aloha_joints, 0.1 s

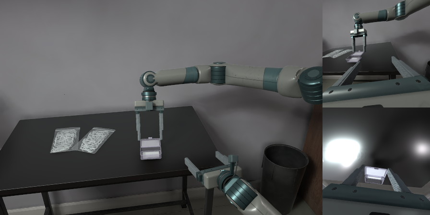R joints 59 73 -55 72 105 -84 -75, 585 -597 48, 16 41 -90, -94 34 -1, 86. L joints 36 -3 -54 95 -107 49 -39, 470 -335 76, -9 -98 -20, -100 9 0, 117. Torso joints 576. Camera 937 391 718, -34 -83 -45, -92 39 -2
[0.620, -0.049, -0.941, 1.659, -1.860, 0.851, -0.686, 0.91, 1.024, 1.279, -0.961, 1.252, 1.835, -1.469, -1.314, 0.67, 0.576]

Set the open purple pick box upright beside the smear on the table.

[0.620, -0.050, -0.941, 1.659, -1.859, 0.851, -0.687, 0.91, 1.003, 1.269, -0.961, 1.231, 1.834, -1.440, -1.332, 0.62, 0.576]
